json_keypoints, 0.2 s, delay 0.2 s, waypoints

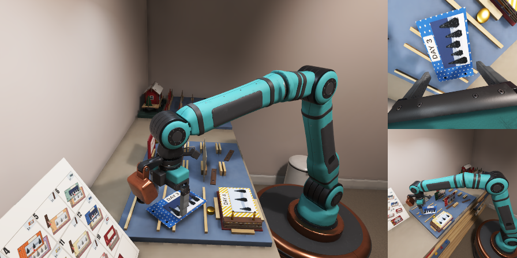R 394 -741 65, 0 0 -100, 74 68 0, 110. Base. Camera 969 -741 532, -92 10 -38, 9 99 5
{"arm": {"points": [394.6, -740.6, 185.3, 346.2, -784.5, 65.5, 441.9, -696.7, 65.1]}, "base": [0.0, 0.0, 0.000]}

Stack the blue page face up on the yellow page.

{"arm": {"points": [394.4, -741.4, 161.3, 346.5, -784.8, 41.1, 442.2, -697.0, 41.5]}, "base": [-0.1, -0.1, 0.000]}
